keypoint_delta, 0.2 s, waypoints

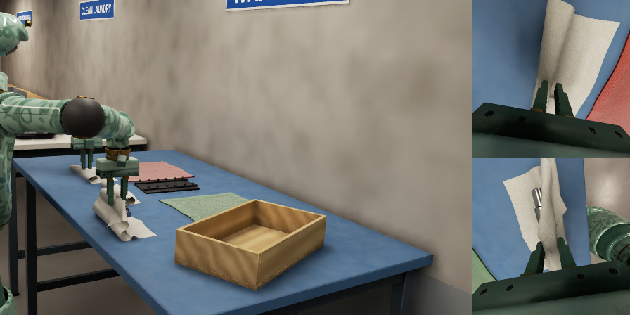R -313 422 1391, 0 100 0, -84 0 -54, 25. L -558 458 1941, 1 100 0, 84 -1 54, 14. Base. Camera 496, 1 20 98, 100 -6 0

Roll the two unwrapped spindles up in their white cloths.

R514478509479500486521500514 L500501500500499500500499500 B500500500
